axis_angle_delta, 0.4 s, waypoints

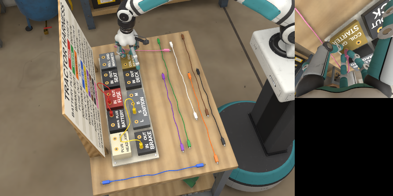R 703 -251 67, 11 0 -99, 99 0 11, 18, tips 0 -17 146, 112 -37 129, 11 13 146, -11 13 146, -112 -36 130. Base. Camera 731 747 1171, -6 -55 -84, -98 18 -5

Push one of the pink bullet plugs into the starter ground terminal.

position: -0.3 0.0 -0.9; rotation: 0.15 0.99 -0.02 0.8; gripper: 1.4; thumb: 0.0 -0.1 0.0; index: 0.0 0.0 0.0; middle: -2.0 0.2 -0.5; ring: 2.0 -0.6 -0.9; little: -0.1 0.0 -0.1
base: 0.0 0.0 0.0
